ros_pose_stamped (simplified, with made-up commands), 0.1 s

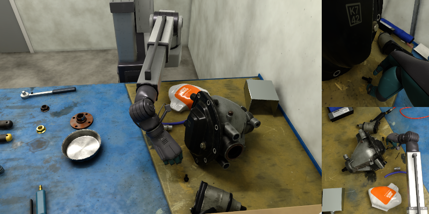R 7 -800 939, 23 13 -96, 50 -86 0, 12, tips 15 26 122, 15 68 123, 6 37 87, -9 31 79, -18 32 70. Camera -97 -1334 1703, 6 73 -69, 100 -8 0
pose: {position: {x: 0.0072, y: -0.8001, z: 0.9386}, orientation: {x: -0.957, y: -0.259, z: -0.128, w: 0.035}}
gripper: {position: 0.0116}
thumb: {thumb_x: 0.0153, thumb_y: 0.0261, thumb_z: 0.1218}
index: {index_x: 0.0154, index_y: 0.0685, index_z: 0.1227}
middle: {middle_x: 0.0062, middle_y: 0.0368, middle_z: 0.0866}
ring: {ring_x: -0.0088, ring_y: 0.0313, ring_z: 0.0787}
little: {little_x: -0.0182, little_y: 0.0324, little_z: 0.0703}

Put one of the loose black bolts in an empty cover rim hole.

pose: {position: {x: 0.0090, y: -0.8014, z: 0.9325}, orientation: {x: -0.957, y: -0.259, z: -0.128, w: 0.034}}
gripper: {position: 0.0115}
thumb: {thumb_x: 0.0154, thumb_y: 0.0259, thumb_z: 0.1218}
index: {index_x: 0.0151, index_y: 0.0685, index_z: 0.1227}
middle: {middle_x: 0.0061, middle_y: 0.0368, middle_z: 0.0866}
ring: {ring_x: -0.0088, ring_y: 0.0311, ring_z: 0.0782}
little: {little_x: -0.0181, little_y: 0.0320, little_z: 0.0712}
